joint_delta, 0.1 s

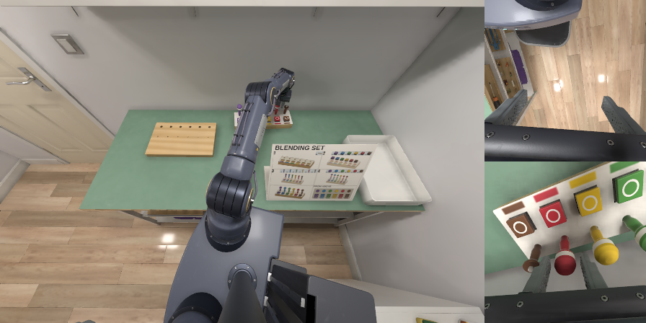R joints 93 56 -18 34 24 57 -19, -17 -881 912, 1 -27 -96, 100 6 0, 43. L joints -7 -8 7 127 -20 67 23, 278 208 1109, 0 0 -100, 0 100 0, 110. Torso joints 591. Base. Head -75 60. Camera -12 -67 1588, 13 -48 -87, -97 -26 0

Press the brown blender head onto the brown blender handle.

R500495500501499505501500 L500500500500500499500500
